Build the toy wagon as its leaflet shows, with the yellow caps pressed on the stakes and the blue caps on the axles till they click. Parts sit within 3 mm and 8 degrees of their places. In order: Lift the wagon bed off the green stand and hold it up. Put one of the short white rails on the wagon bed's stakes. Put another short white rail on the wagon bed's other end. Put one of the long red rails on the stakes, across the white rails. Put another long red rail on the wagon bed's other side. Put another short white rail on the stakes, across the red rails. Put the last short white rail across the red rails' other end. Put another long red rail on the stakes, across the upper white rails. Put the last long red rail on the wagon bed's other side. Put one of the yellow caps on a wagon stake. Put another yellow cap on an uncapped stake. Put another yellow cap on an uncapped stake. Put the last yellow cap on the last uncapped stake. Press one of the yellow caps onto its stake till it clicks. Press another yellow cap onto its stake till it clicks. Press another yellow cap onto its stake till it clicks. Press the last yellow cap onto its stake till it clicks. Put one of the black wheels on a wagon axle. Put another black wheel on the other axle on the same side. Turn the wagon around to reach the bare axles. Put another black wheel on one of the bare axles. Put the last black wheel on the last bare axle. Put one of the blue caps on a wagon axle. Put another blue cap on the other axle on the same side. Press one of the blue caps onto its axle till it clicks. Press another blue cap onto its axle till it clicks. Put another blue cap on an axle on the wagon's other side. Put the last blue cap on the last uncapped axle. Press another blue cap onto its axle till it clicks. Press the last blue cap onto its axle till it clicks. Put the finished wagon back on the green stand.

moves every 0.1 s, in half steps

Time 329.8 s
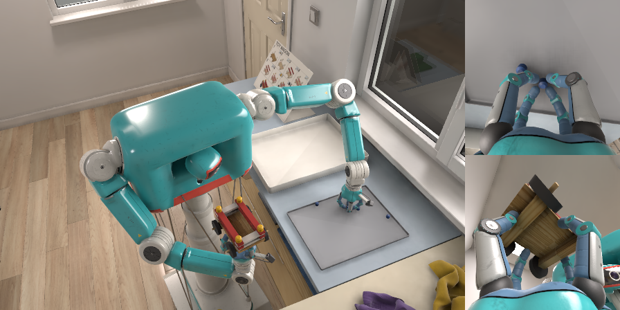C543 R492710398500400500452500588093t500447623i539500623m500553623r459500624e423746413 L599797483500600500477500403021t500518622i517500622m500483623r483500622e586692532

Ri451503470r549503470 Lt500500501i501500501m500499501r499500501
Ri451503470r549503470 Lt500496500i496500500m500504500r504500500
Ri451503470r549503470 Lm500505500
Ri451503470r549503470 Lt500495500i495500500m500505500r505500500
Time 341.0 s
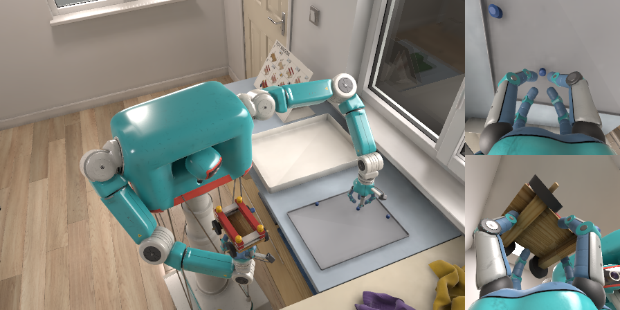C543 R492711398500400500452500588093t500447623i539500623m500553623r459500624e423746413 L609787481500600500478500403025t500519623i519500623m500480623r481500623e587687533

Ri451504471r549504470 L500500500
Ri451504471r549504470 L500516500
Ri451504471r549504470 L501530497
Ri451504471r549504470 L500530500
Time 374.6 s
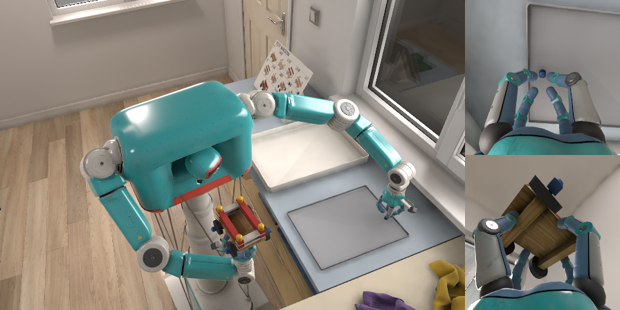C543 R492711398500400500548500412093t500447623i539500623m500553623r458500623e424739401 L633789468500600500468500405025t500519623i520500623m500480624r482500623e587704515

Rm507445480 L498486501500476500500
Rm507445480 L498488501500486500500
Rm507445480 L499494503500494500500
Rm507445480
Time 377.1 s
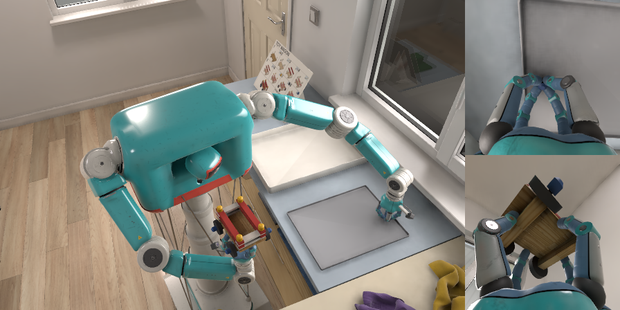C543 R492711398500400500548500412093t500447623i539500623m500553623r458500623e424739401 L633797468500600500465500406008t500510622i510500622m500489622r489500622e585709511

Rm507445480 L498474501t500488493
Rm507445480 L496448501498500501500r517500490
Rm508445480 L475422495497498507500
Rm508445480 L448408487496496515500
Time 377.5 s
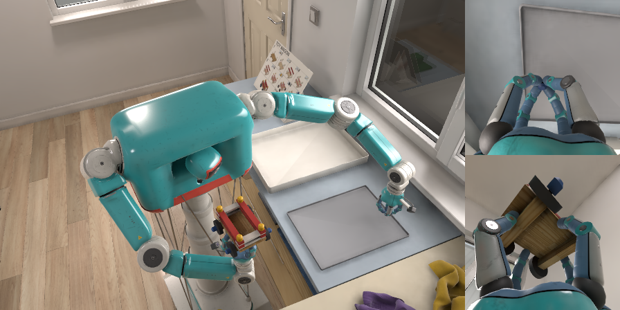C543 R492711398500400500548500412093t500447623i539500623m500553623r458500623e424739401 L629785467497600499466498406008t500510622i510500622m500489622r489500622e587703516

Rm508445480 L420414477492494524500
Rm508445480r545500479 L399434471491494533500
Rm508445480 L388446469491492537500
Ri450500468m508445480 L387448467491492537500
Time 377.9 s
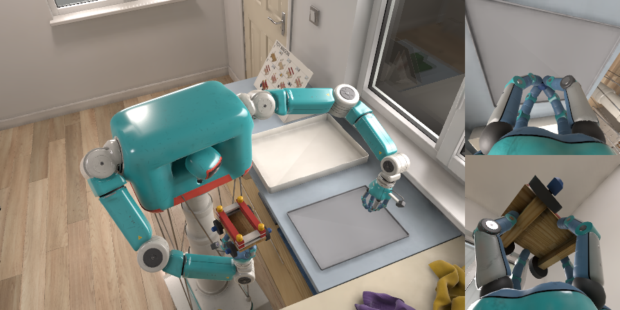C543 R492711398500400500548500412093t500447623i539500623m500553623r458500623e424739401 L607771460475596492473485405008t500510622i510500622m500489622r489500622e588694524

Rm508445480 L386448465491492537500
Rm508445480 L387446464489492538500
Ri451500469m508445480 L392444464488492537500
Rm508445480 L392440464488492537500
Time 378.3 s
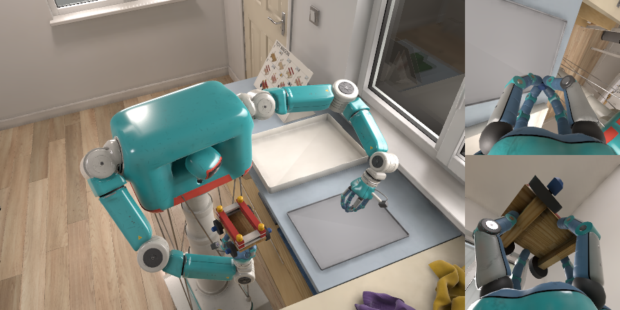C543 R492711398500400500548500412093t500447623i539500623m500553623r458500623e424739401 L583759452451585483484472406008t500510622i510500622m500489622r489500622e588691527

Ri450500468m508445480 L394438463489492538500
Rm508445480 L396438463489490538500
Rm508445480 L395436462489490538500
Ri451500469m508445480 L398432462489492541500
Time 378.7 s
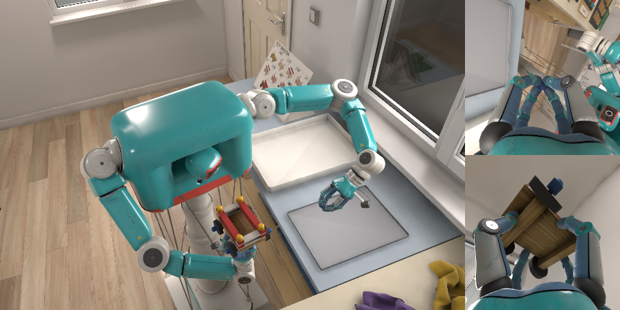C543 R492710398500400500548500412093t500447623i539500623m500553623r458500623e424739401 L560745444431567473500462407008t500510622i510500622m500489622r489500622e587691528

Rm508445480 L400430461489492541500
Ri450500468m508445480 L401428460487490542500
Rm508445480 L403426459487490542500
Rm508445480 L406426459487490545500
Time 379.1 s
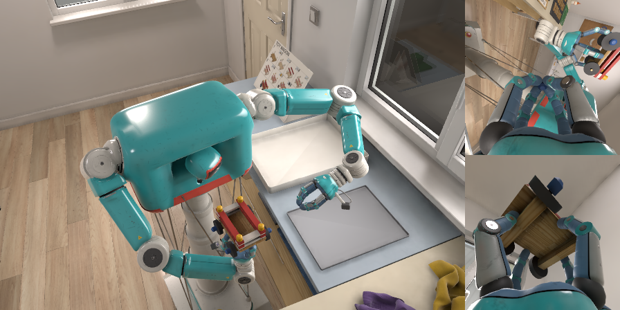C543 R492710398500400500548500412093t500447623i539500623m500553623r458500623e424739401 L538729435416540463519457412008t500510622i510500622m500489622r489500622e587696527

Ri451500469m508445480 L407424458486490548500
Rm508445480 L409422457486488550500
Rm508445480 L408430456488490544500
Ri450500468m508445480 L405442455490492535500
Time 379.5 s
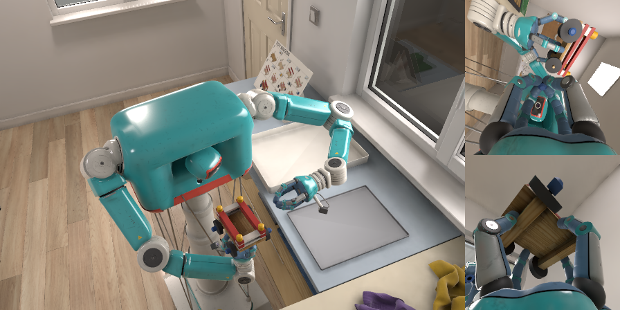C543 R492710398500400500547500412093t500447623i539500623m500553623r458500623e424739401 L518713425411506455539459417008t500510622i510500622m500489622r489500622e584709521

Rm508445480 L418462461493494522500
Rm508445480 L438482469497498509500
Ri451500469m508445480 L465494483
Rm508445480
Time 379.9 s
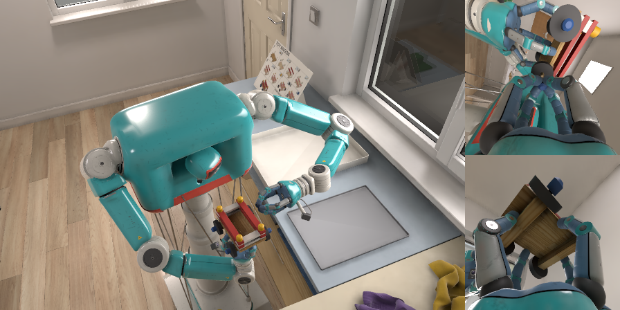C543 R492711398500400500547500412093t500447623i539500623m500553623r458500623e424739401 L507709419412499453543461419008t500510622i510500622m500489622r489500622e583716510

Rm508445480
Ri450500468m508445480
Rm508445480
Rm508445480 L498498501
Rm508445480 L496498498
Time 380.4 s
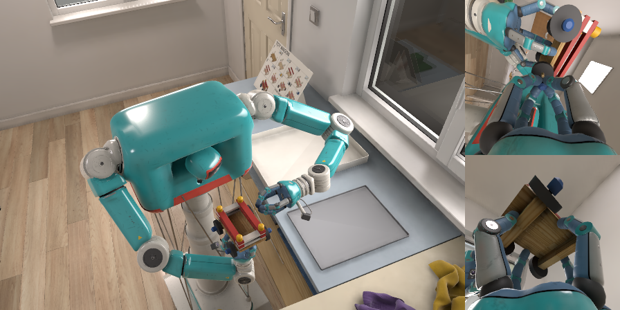C543 R492711398500400500548500412093t500447623i539500623m500553623r458500623e424739401 L507709419412499453543461419008t500510622i510500622m500489622r489500622e583716510

Ri451500469m508445480r545500480 L491498494500498500500
Rm508445480 L487498492
Ri450500468m508445480 L484498491
Rm508445480 L482498491t500488493i483501490r517501490
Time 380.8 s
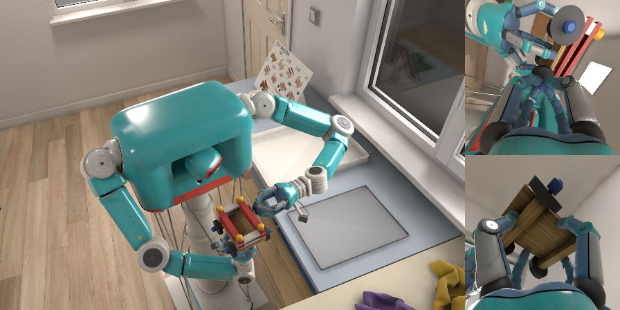C543 R492711398500400500548500412093t500447623i539500623m500553623r458500623e424739401 L504709417412499452544461419008t500510622i510500622m500489622r489500622e583716508

Rm508445480 L480498492
Rm508445480 L485496496
Rm508445480
Rm508445480
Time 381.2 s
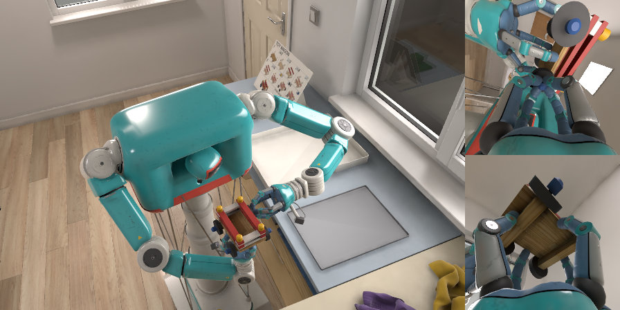C543 R492711398500400500548500412093t500447623i539500623m500553623r458500623e424739401 L502709416412499452544461419008t500510622i510500622m500489622r489500622e583716505

Rm508445480 L498498501
Rm508445480 Lt500489494i486501492m500515492r514501492
Ri451500469m508445480 Lt500495498i494500497m500506497r506500497
Rm508445480 L497498499t500501500i501500500m500499500r499500500
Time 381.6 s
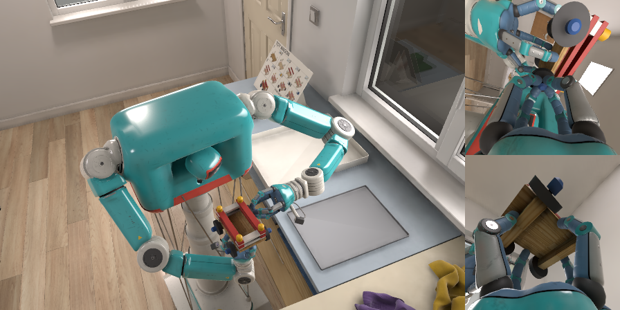C543 R492711398500400500548500412093t500447623i539500623m500553623r458500623e424739401 L502709415412499452544461419009t500511623i511500622m500489623r488500622e583716505

Rm508445480 Lt500502500i502500500m500498500r498500500
Rm508445480r544500480 L498496501t500503500i503500500m500497500r497500500
Ri450500468m508445480 L502496503t500504500i504500500m500496500r496500500
Rm508445480 Lt500506500i506500500m500494500r494500500
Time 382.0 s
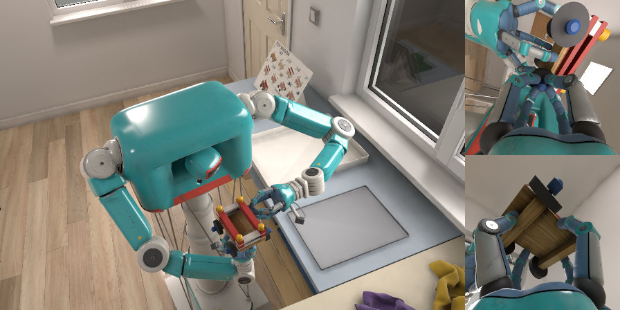C543 R492711398500400500548500412093t500447623i539500623m500553623r458500623e424739401 L502709416412499452544461419016t500514623i514500622m500485623r485500622e583716505

Rm508445480 L510498508t500506500i506500500
Rm508445480 L518498512
Rm509445480 L523498516i503500501r498500501e504494524
Rm509445480 L523498516e504492521
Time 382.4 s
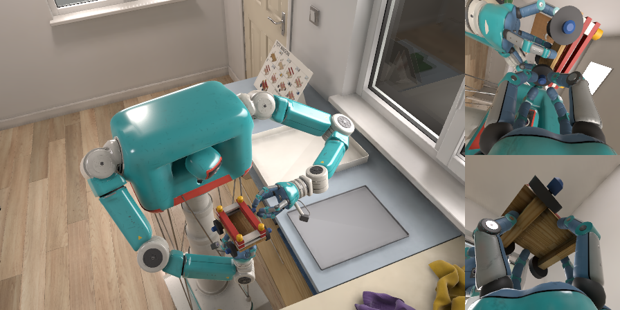C543 R492711398500400500548500412093t500447623i539500623m500553623r458500623e424739401 L506709418412499452544461419025t500519623i519500623m500481623r481500623e583715508

Rm509445480 L514498510
R498496501m509445479
Rm509445479
Rm509445479
Rm509445479 Lt500498501i497500500m500502501r503500500
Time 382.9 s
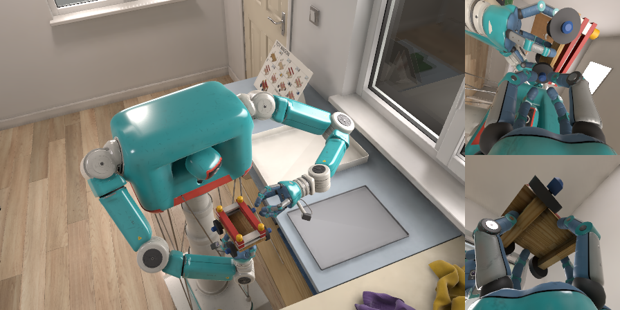C543 R492710398500400500547500412093t500447623i539500623m500553623r458500623e424739401 L507709419412499452544461419025t500519623i520500623m500481623r480500623e583715510

Rm509445479 Lt500496501i495500500m500504501r505500500
Rm509445479 L494498499t500495500i495500500m500505500r505500500
Rm509445479 L493496497t500494500i494500500m500506500r506500500
Rm509445479 L494496499t500494500i494500500m500506500r506500500
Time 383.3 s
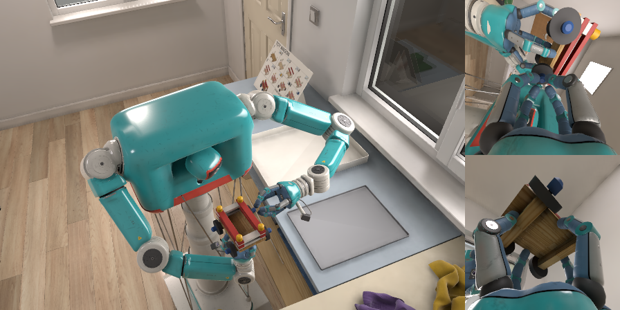C543 R492711398500400500547500412093t500447623i539500623m500553623r458500623e424739401 L507709418412499452544461419015t500514623i514500624m500486624r486500624e583715510

Rm509445480 L494498499t500495500i494500500m500506500r506500500
Rm509445480 L493498500t500494500i494500500m500506500r506500500
Rm509445480 L494498499t500494499i494500499m500507499r506500499
Rm509445480 L494498499t500494499i494500499m500506499r506500499
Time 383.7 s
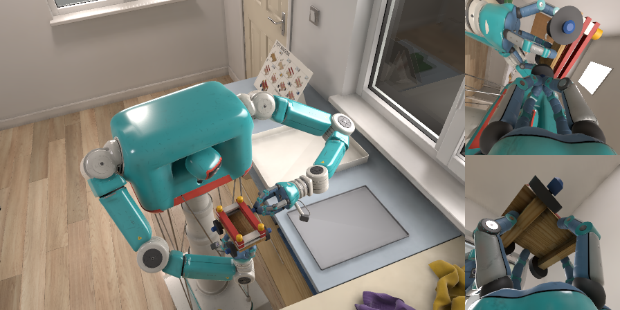C543 R492711398500400500547500412093t500447623i539500623m500553623r458500623e424739401 L506709417412499452544461419002t500508624i509500624m500492624r491500624e583715509

Rm509445480 L491496497t500497499i496500499m500504499r504500499
Rm509445480 L485496496t500496497i493500496m500507496r507500496
Ri451500470m509445480 L481496493497502499500t500495497i491500495m500508495r509500495
Ri452500471m509445480r544500481 L478496493t500493496i489500494m500511494r511500494
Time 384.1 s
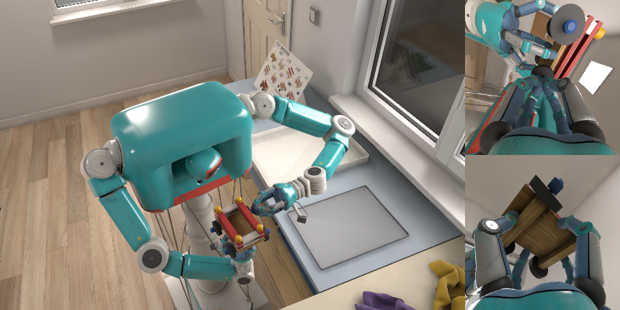C543 R491711398499400500548500412093t500447623i539500624m500553623r459500623e423739400 L503709416412499453543460419001t500507623i508500624m500492624r492500624e583715506

R503496505498500501500m509445480r543500481 L481496496500500500500t500493497
Ri450500469m509444480
Ri450500468m509445480
Rm509445479
Ri450500469m509444479 L492496498
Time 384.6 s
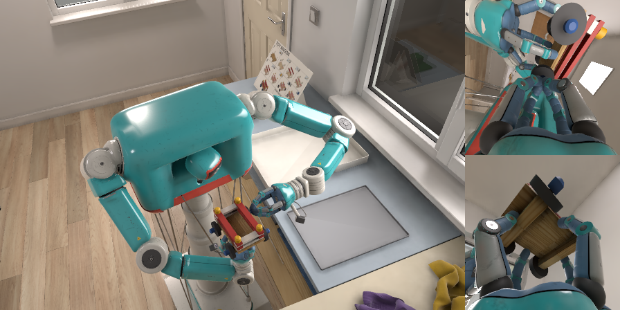C543 R491711398499400500549500413093t500447623i539500624m500553623r459500623e423739400 L503709416412499452544460419001t500507623i508500624m500492624r492500624e583715506

Rm509445479 L506496506
Rm509445480 L527496511
Ri448500464m509445480 L543496486
Rm509444480 L551498447t500493496
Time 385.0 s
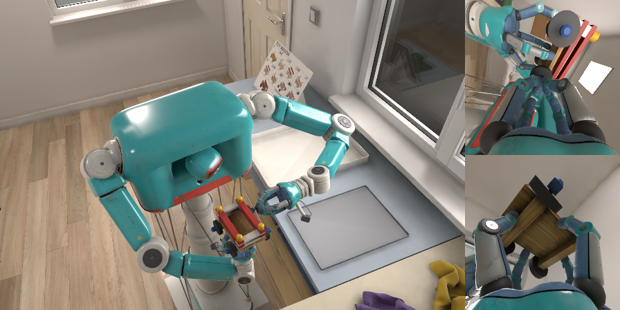C543 R492710399500400501548499412093t500447623i539500623m500553623r458500624e424739401 L508709416412499453544460419000t500506623i507500623m500493623r493500623e583715507

Ri449500466m509444480 L547496423i488500494m500511494r512500494
Ri450500468m509444480 L539496426
Ri450500467m509444480 L519496446
Ri449500466m509444480 L496496469
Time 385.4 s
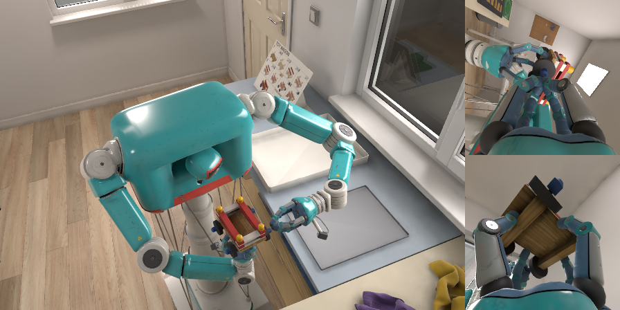C543 R492711398500400500548500412093t500447623i539500623m500553623r458500624e424739401 L516709401412499453543460419000t500506623i507500624m500493623r493500624e582716496

Rm510444480 L483498482
Rm510444480r543500481 L483498489t500496498i494500497m500506497r506500497
Ri450500469m510444480 L483496492t500494497i490500495m500510495r510500495
Ri451500469m510444479 L480496492
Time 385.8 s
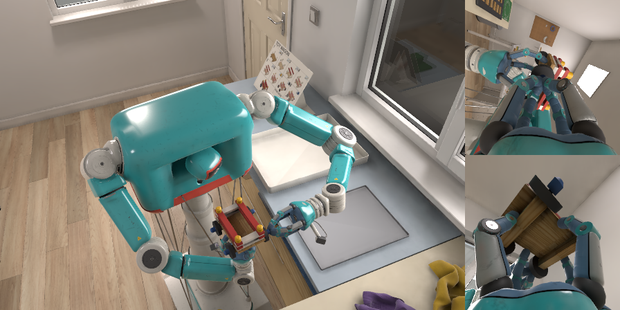C543 R491711398499400500546500411093t500447623i539500624m500553623r459500624e423739400 L514709398412499453544460419000t500506623i507500624m500493624r493500624e581716492

Ri451500470m510444479 L481496493i490500494r510500494
Rm510444479 L483496497
Rm510444480r542500482
Rm510444480
Rm510444480 L487496499i490500495r510500495
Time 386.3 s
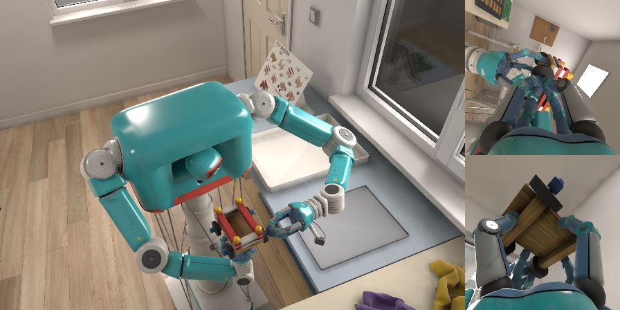C543 R491711397499400500545500411093t500447623i539500624m500553623r459500624e423739400 L513709397412499452544460419000t500506623i507500624m500493623r493500624e581716492

Ri450500469m510444479r541500482 L506496508t500506502i502500501m500498501r498500501
Rm510444479 L528496520t500536507i533500507m500466507r467500507
Ri448500464m510444480 L549484530503502493500t500555503i560500501m500439501r440500501
Rm510444480 L558468533505504482500t500552499i560500497m500439497r440500497
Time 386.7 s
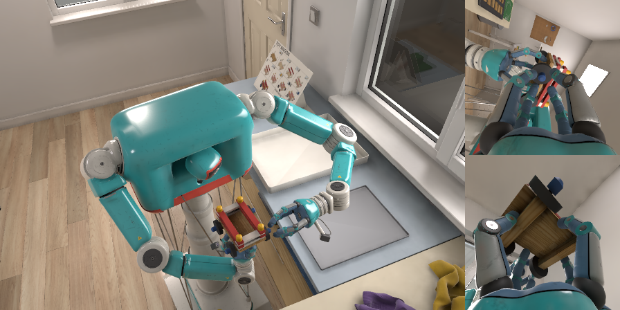C543 R492711398500400500547499412093t500447623i539500623m500553623r458500624e424739401 L519708400412501453542460419054t500536630i532500630m500469630r468500630e583714496

Ri449500466m510444480 L543448524508506468500t500537493
Ri450500468m510444480 L518432512513508455500
Ri450500467m510444479 L502422503516510448500t500509497
Ri449500466m510444479 L498420501515510447500
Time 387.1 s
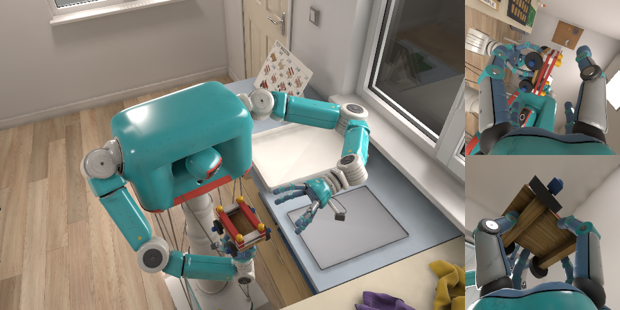C543 R492710398500400500548499412093t500447623i539500623m500553623r458500624e424739401 L525696404414532460525457413126t500572624i571500623m500428623r429500623e589690494

Rm510444480 L496424501515508447500
Rm510444480 L490428499515508447500
Ri449500467m510444480 L479438497516510448500
Rm510444480 L466450496518510447500
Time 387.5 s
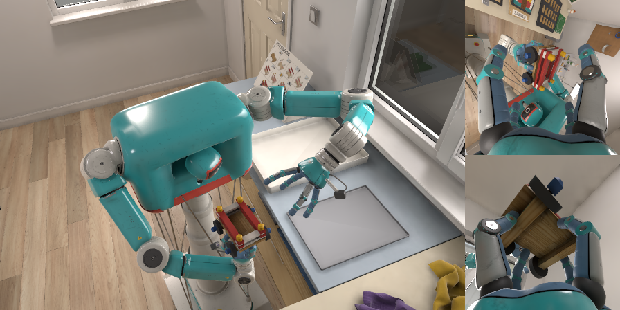C543 R492710398500400501548499412093t500447623i539500623m500553623r458500624e424739401 L523682403431567471502462407126t500573623i572500623m500427623r428500623e586668483

Rm510444480 L451464492515510447500
Ri449500466m510444479 L436474490514510445500
Rm510444479 L420490488515508447500
Rm510444480 L409504486515508447500
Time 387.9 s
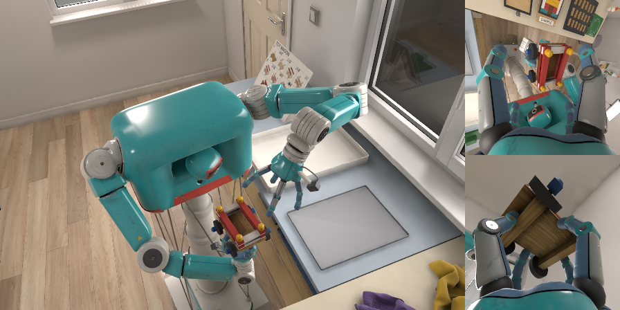C543 R492710398500400500548499412093t500447623i539500623m500553623r458500624e424739401 L511678401462591485483477404126t500573623i572500623m500427623r428500623e573651465

Ri449500467m510444479 L405510487516510448500
Rm510444479 L408512489514510450500
Rm511444480 L430518492511508462500
Ri449500466m511444479 L459524496506504477500
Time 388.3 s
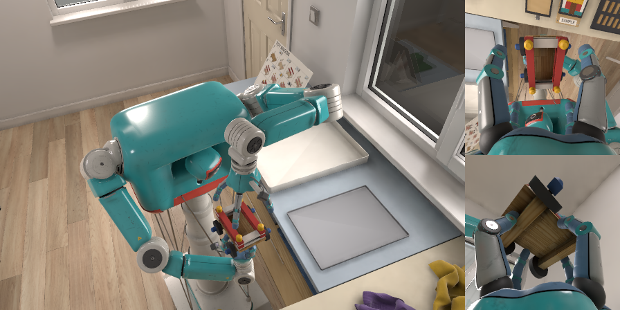C543 R491710398500400500548499412093t500447623i539500623m500553623r458500624e424739401 L493682399496600497471496404126t500573623i572500623m500427623r428500623e549641448

Rm511444479 L483518499
Rm511444479
Ri449500467m511444479 L498498501500500500500
Rm511444479
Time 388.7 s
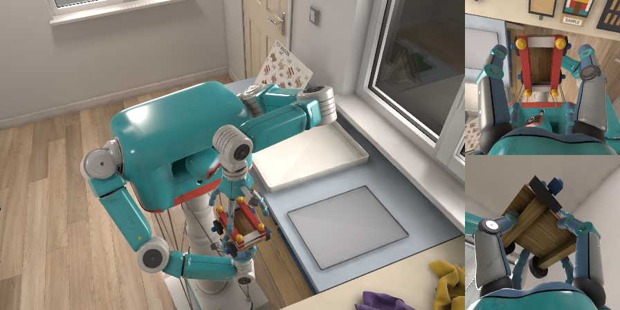C543 R492710398500400500548500412093t500447623i539500623m500553623r458500624e424739401 L491684398500600498471498404126t500573623i572500623m500427623r428500623e546641446

Rm511444479 L499498503
Ri449500466m511444479 L499500503
Rm511444479 L501516504
Rm511444479 L502536506499500498500
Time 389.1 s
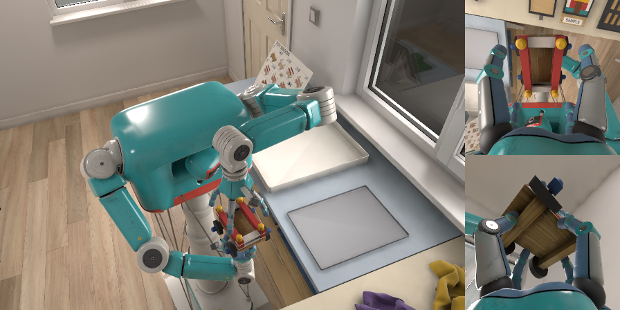C543 R492710398500400500548499412093t500447623i539500623m500553623r458500624e424739401 L491686399500600498471498404126t500573623i572500623m500427623r428500623e547642446

Ri449500467m511444479 L501542504
Rm511444479 L499536503
Rm511444479r541500482 L498534501
Ri449500466m511444479 L498530501
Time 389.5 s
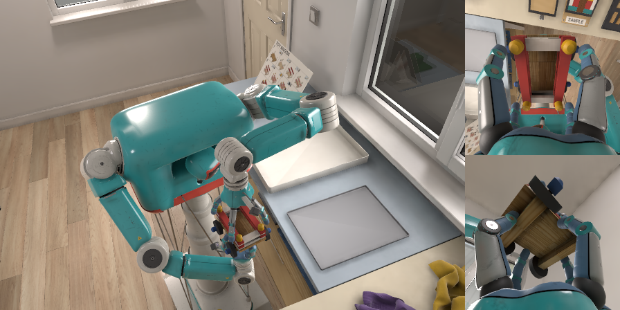C543 R492710398500400500548499412093t500447623i539500623m500553623r458500624e424739401 L492695399501600498471498404126t500573623i572500623m500427623r428500623e548646444

Rm511444479 L499520503
Rm511444479
Rm511444479
Rm511444479
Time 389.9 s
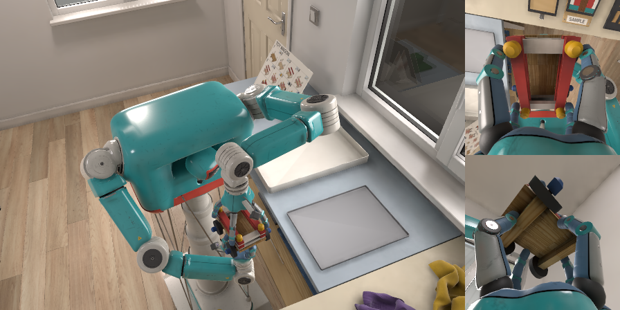C543 R492710398500400500548499412093t500447623i539500623m500553623r458500624e424739401 L492698399501600498471498404126t500573623i572500623m500427623r428500623e549647444

Rm511444479 L498496501
Rm511444479
Rm511444480 Lt500493500i493500500m500507500r507500500
Rm511444480 Lt500488500i488500500m500512500r512500500
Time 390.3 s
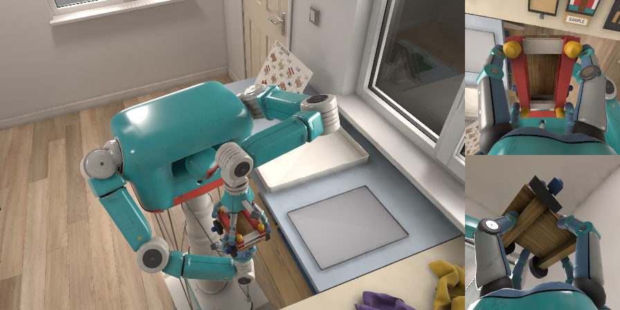C543 R492710398500400500548499412093t500447623i539500623m500553623r458500624e424739401 L492698399501600498471498404125t500569624i569500623m500431623r431500623e549647444

Rm511444480 Lt500489500i488500500m500512500r512500500
Rm511444479 Lt500491500i491500500m500510500r509500500
Rm511444479 Lt500500501i494500502m500505502r506500502
Rm511444479 Lt500494502i485500503m500514503r515500503
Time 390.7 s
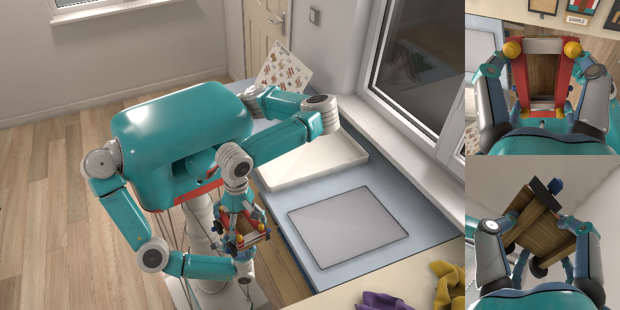C543 R492710398500400501548499412093t500447623i539500623m500553623r458500624e424739401 L492698399501600498471498404114t500564623i564500623m500436623r436500623e549647444

Ri449500467m511444479 Lt500487503i476500503m500523503r524500503
Rm511444479 Li477500502
Rm511444480
Ri449500466m511444479
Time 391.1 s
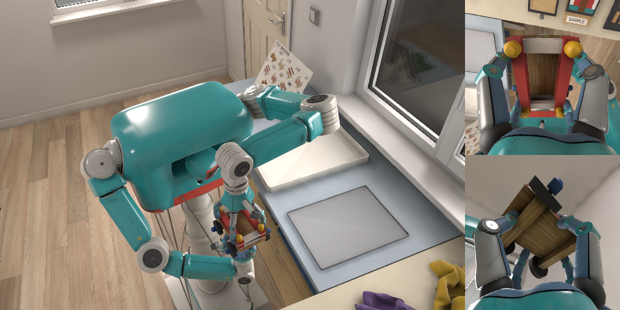C543 R492711398500400500548499412093t500447623i539500623m500553623r458500624e424739401 L492698399501600497471498404112t500563624i562500624m500438624r438500624e549647444

Rm511444479
Rm511444479
Ri449500467m511444479
Rm511444479
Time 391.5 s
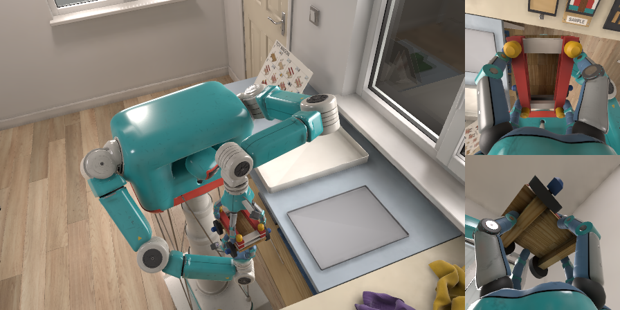C543 R492711398500400500548500412093t500447623i539500623m500553623r458500624e424739401 L492698399501600497471498404112t500563624i562500624m500438624r438500624e549647444

Rm511444479
Ri449500466m511444479
Rm511444479 L498498504
Ri449500467m511444480
